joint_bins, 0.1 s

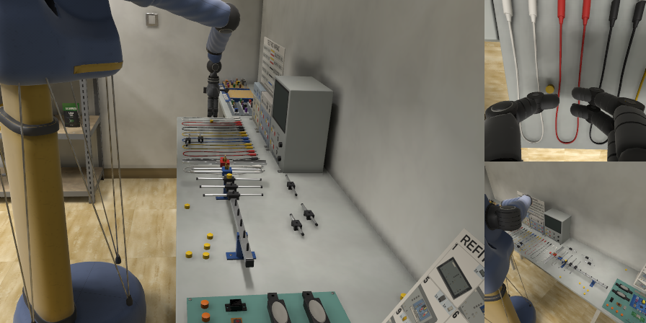R joints 77 -2 -110 57 -67 0 -83, 831 151 44, -2 0 -100, -58 -81 1, 18, tips 0 -21 158, 15 19 160, -15 20 160. Torso joints 902. Base. Camera -588 -1599 676, 64 67 -37, 74 -67 6

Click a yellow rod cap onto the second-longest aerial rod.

126 123 126 118 129 131 124 30 128 128 128 128 128 128 128 128 128 128 128 128 128
